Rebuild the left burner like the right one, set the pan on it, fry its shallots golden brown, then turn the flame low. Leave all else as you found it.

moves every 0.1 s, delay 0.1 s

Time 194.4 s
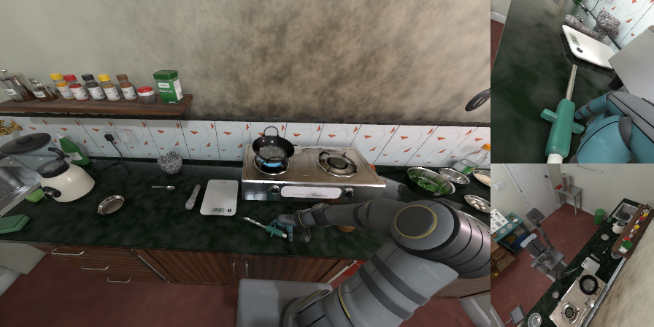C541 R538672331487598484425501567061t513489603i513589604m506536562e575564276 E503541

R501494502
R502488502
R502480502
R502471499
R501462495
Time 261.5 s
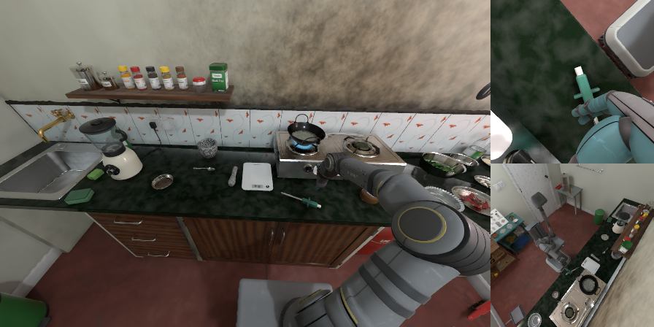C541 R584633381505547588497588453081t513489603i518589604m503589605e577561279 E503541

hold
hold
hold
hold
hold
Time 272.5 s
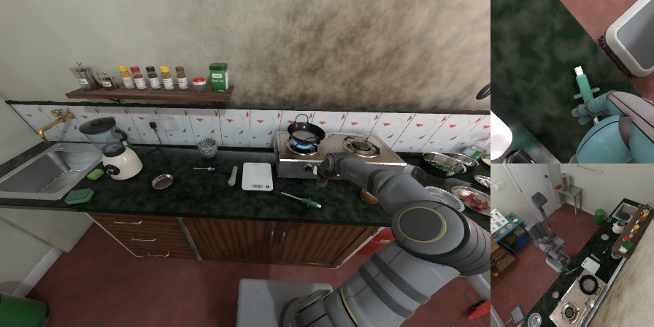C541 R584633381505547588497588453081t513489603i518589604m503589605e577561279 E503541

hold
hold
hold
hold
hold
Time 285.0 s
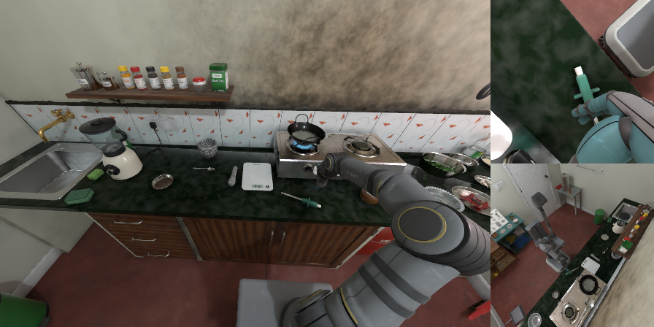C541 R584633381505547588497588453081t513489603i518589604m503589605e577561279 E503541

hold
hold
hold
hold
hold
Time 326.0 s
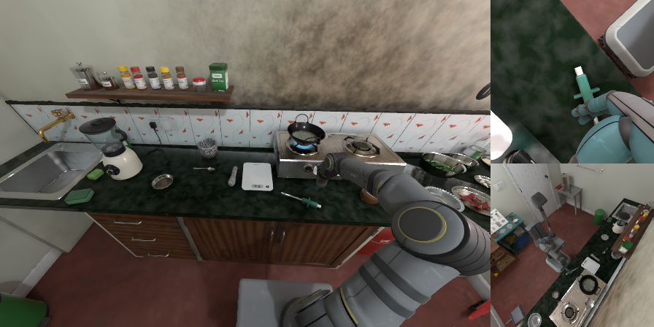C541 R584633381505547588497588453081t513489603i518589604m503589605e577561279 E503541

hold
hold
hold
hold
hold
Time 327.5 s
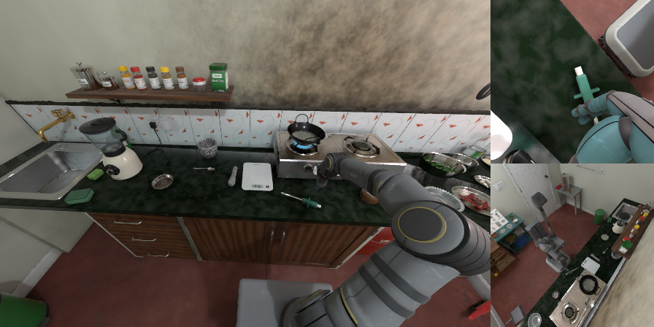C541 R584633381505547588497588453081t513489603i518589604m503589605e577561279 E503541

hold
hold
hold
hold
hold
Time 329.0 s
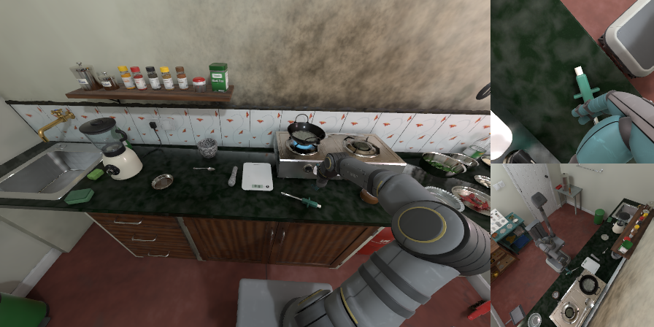C541 R584633381505547588497588453081t513489603i518589604m503589605e577561279 E503541

hold
hold
hold
hold
hold
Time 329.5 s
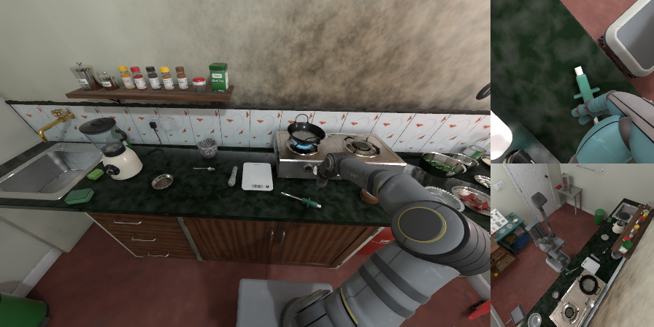C541 R584633381505547588497588453081t513489603i518589604m503589605e577561279 E503541

hold
hold
hold
hold
hold
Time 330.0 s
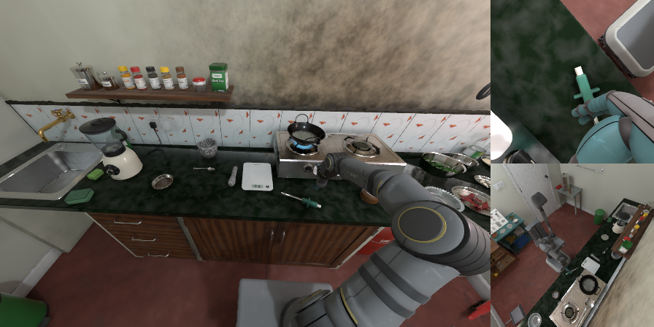C541 R584633381505547588497588453081t513489603i518589604m503589605e577561279 E503541

hold
hold
hold
hold
hold
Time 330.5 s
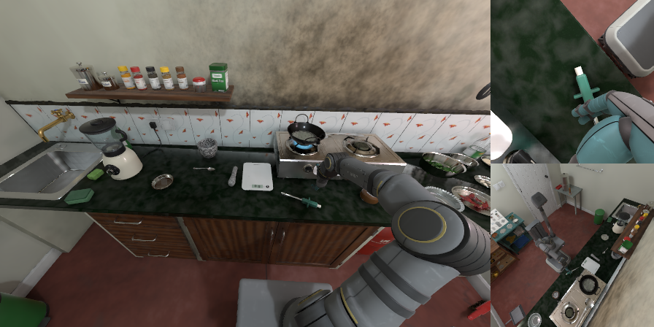C541 R584633381505547588497588453081t513489603i518589604m503589605e577561279 E503541

hold
hold
hold
hold
hold
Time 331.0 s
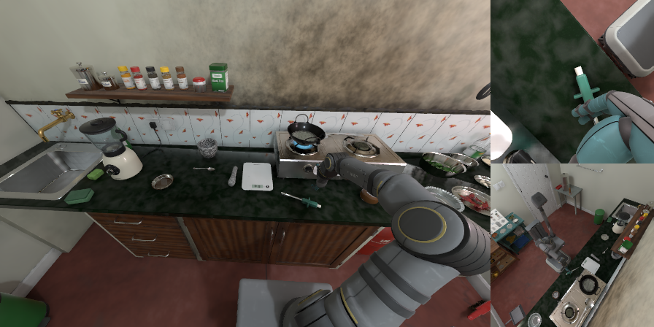C541 R584633381505547588497588453081t513489603i518589604m503589605e577561279 E503541

hold
hold
hold
hold
hold
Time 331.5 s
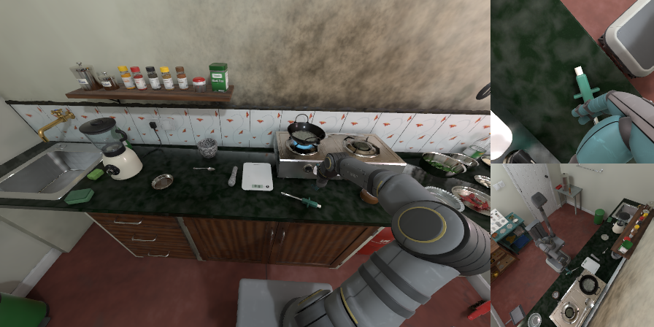C541 R584633381505547588497588453081t513489603i518589604m503589605e577561279 E503541

hold
hold
hold
hold
hold
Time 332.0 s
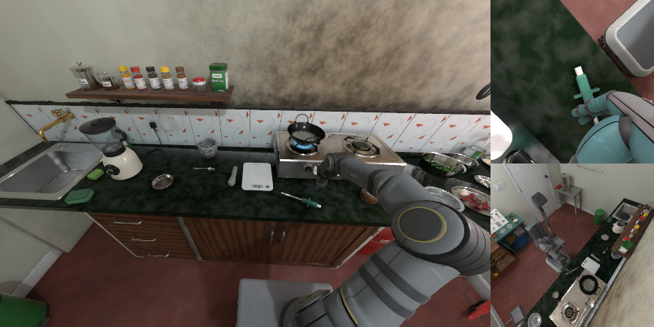C541 R584633381505547588497588453081t513489603i518589604m503589605e577561279 E503541

hold
hold
hold
hold
hold
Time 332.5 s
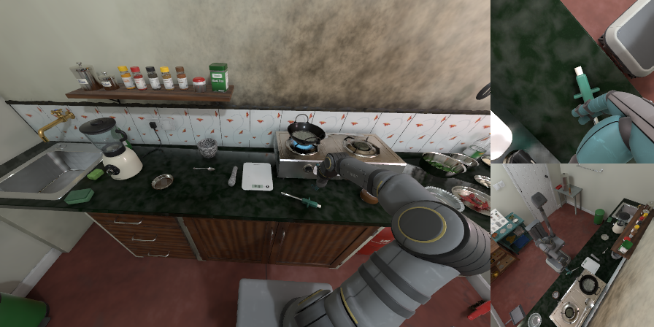C541 R584633381505547588497588453081t513489603i518589604m503589605e577561279 E503541

hold
hold
hold
hold
hold
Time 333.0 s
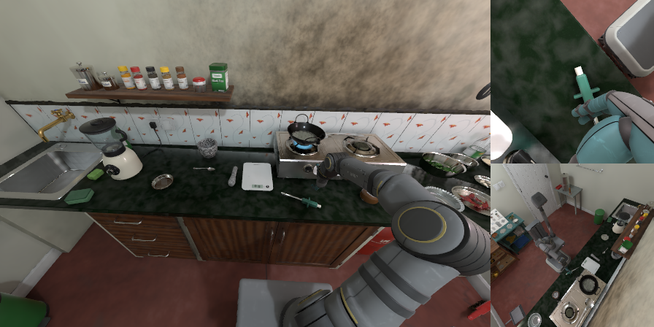C541 R584633381505547588497588453081t513489603i518589604m503589605e577561279 E503541

hold
hold
hold
hold
hold
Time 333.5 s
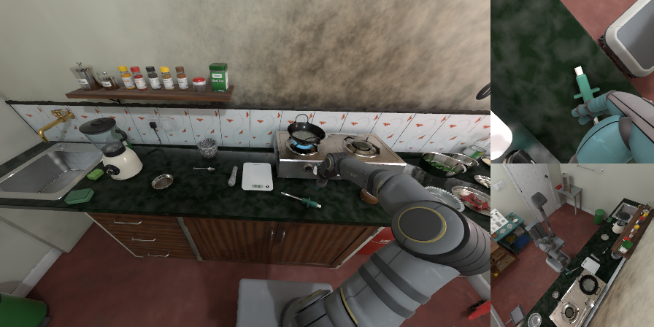C541 R584633381505547588497588453081t513489603i518589604m503589605e577561279 E503541

hold
hold
hold
hold
hold
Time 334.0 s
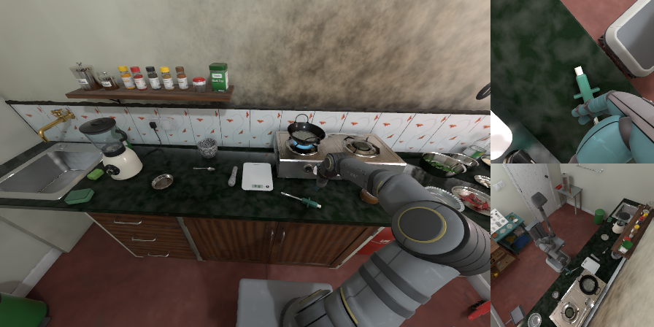C541 R584633381505547588497588453081t513489603i518589604m503589605e577561279 E503541

hold
hold
hold
hold
hold
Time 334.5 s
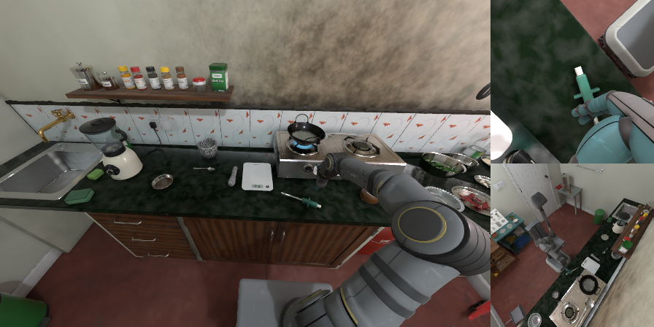C541 R584633381505547588497588453081t513489603i518589604m503589605e577561279 E503541

hold
hold
hold
hold
hold
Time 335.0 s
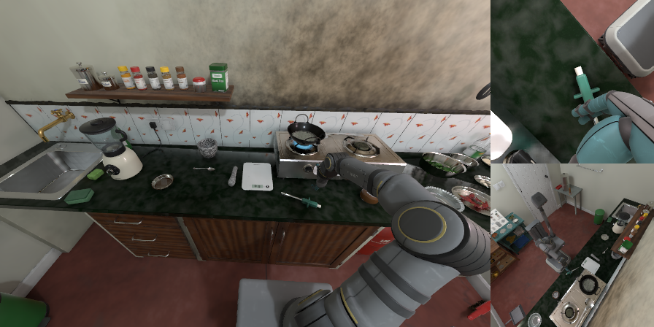C541 R584633381505547588497588453081t513489603i518589604m503589605e577561279 E503541

hold
hold
hold
hold
hold
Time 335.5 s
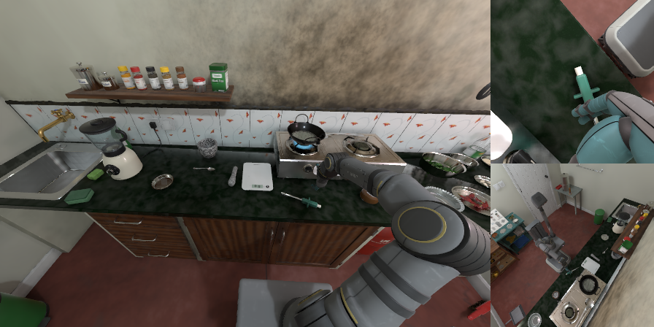C541 R584633381505547588497588453081t513489603i518589604m503589605e577561279 E503541

hold
hold
hold
hold
hold
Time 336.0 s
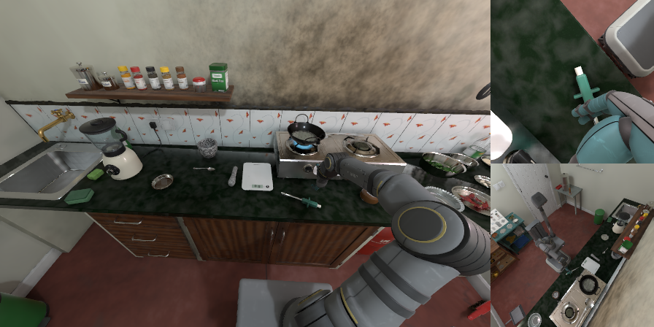C541 R584633381505547588497588453081t513489603i518589604m503589605e577561279 E503541

hold
hold
hold
hold
hold
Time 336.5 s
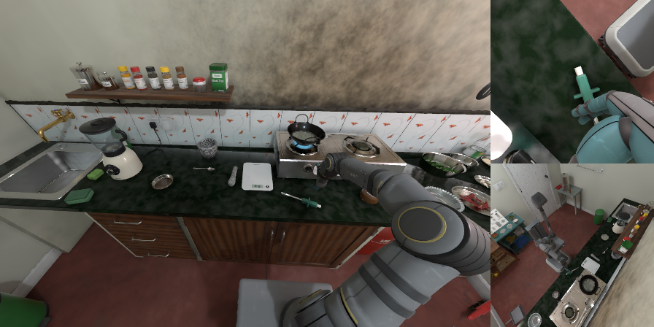C541 R584633381505547588497588453081t513489603i518589604m503589605e577561279 E503541

hold
hold
hold
hold
hold
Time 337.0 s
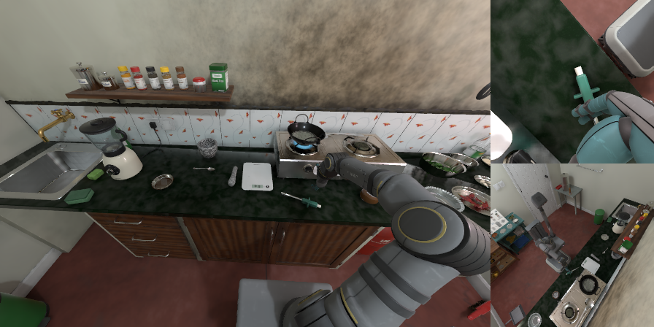C541 R584633381505547588497588453081t513489603i518589604m503589605e577561279 E503541

hold
hold
hold
hold
hold
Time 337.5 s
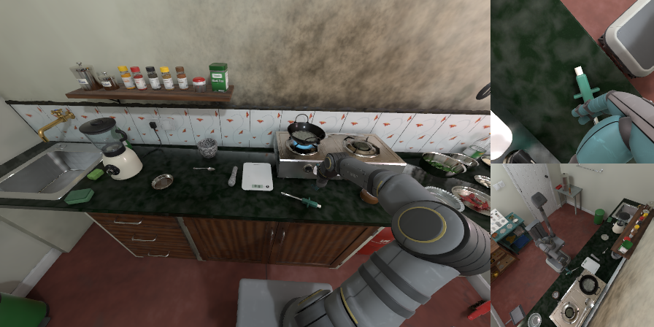C541 R584633381505547588497588453081t513489603i518589604m503589605e577561279 E503541

hold
hold
hold
hold
hold
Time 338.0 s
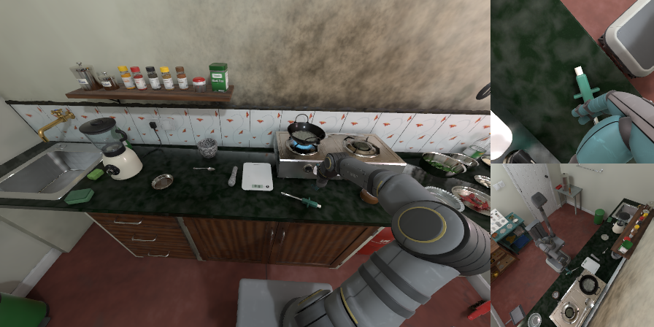C541 R584633381505547588497588453081t513489603i518589604m503589605e577561279 E503541

hold
hold
hold
hold
hold
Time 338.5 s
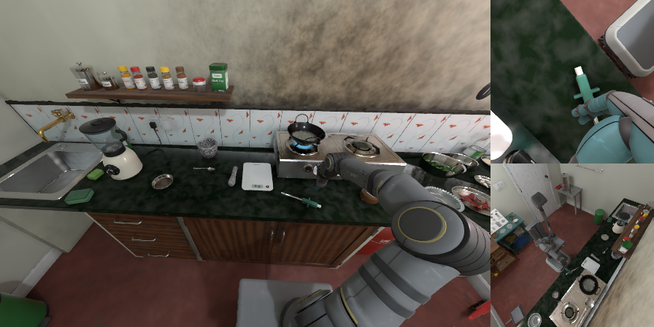C541 R584633381505547588497588453081t513489603i518589604m503589605e577561279 E503541

hold
hold
hold
hold
hold
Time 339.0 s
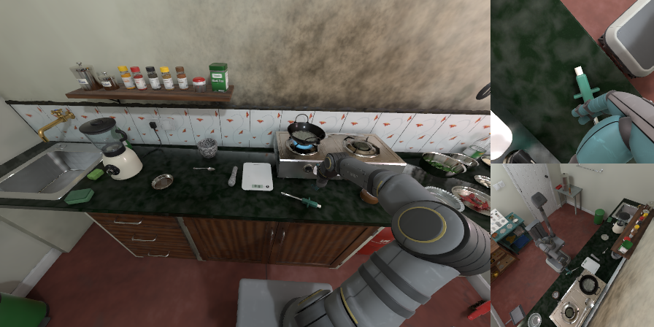C541 R584633381505547588497588453081t513489603i518589604m503589605e577561279 E503541

hold
hold
hold
hold
hold
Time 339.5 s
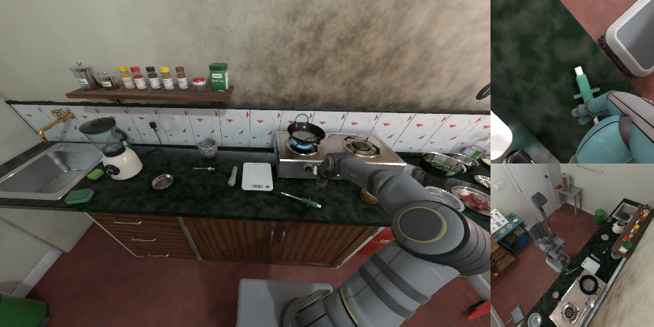C541 R584633381505547588497588453081t513489603i518589604m503589605e577561279 E503541

hold
hold
hold
hold
hold
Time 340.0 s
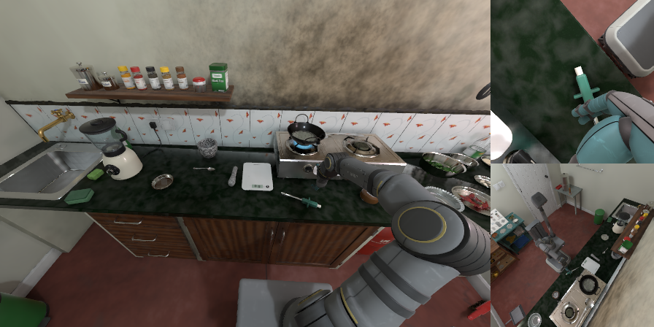C541 R584633381505547588497588453081t513489603i518589604m503589605e577561279 E503541

hold
hold
hold
hold
hold
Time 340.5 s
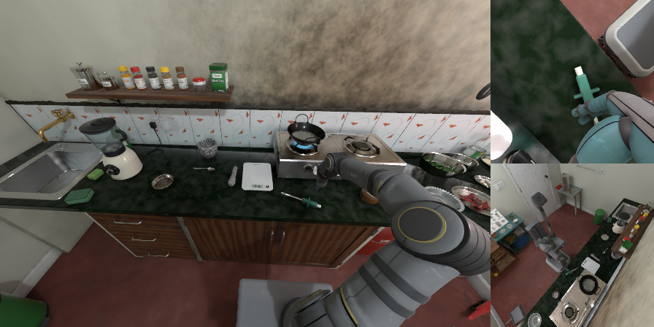C541 R584633381505547588497588453081t513489603i518589604m503589605e577561279 E503541

hold
hold
hold
hold
hold
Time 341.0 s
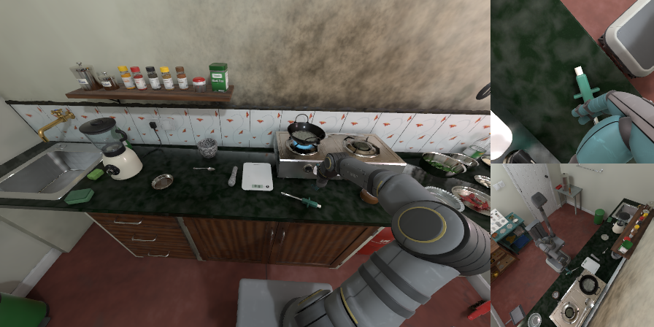C541 R584633381505547588497588453081t513489603i518589604m503589605e577561279 E503541

hold
hold
hold
hold
hold
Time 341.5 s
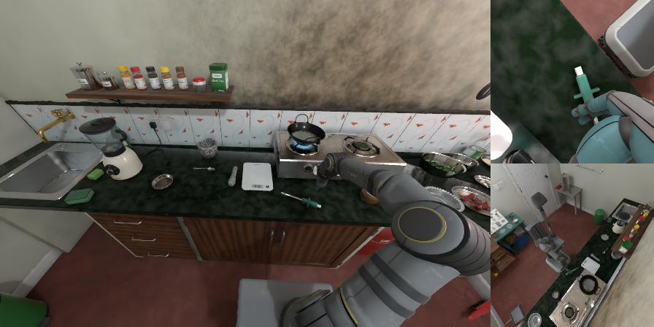C541 R584633381505547588497588453081t513489603i518589604m503589605e577561279 E503541

hold
hold
hold
hold
hold
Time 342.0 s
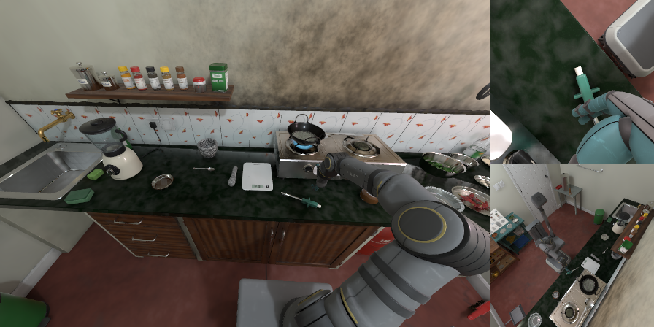C541 R584633381505547588497588453081t513489603i518589604m503589605e577561279 E503541

hold
hold
hold
hold
hold
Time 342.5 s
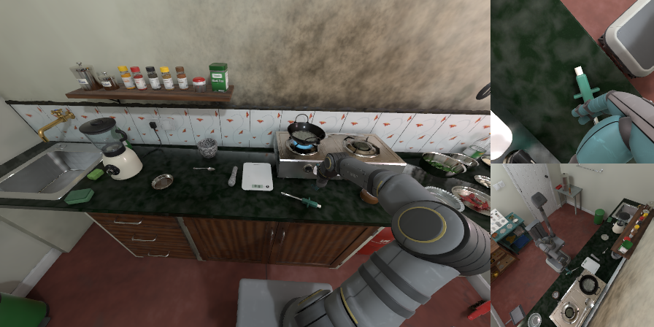C541 R584633381505547588497588453081t513489603i518589604m503589605e577561279 E503541

hold
hold
hold
hold
hold
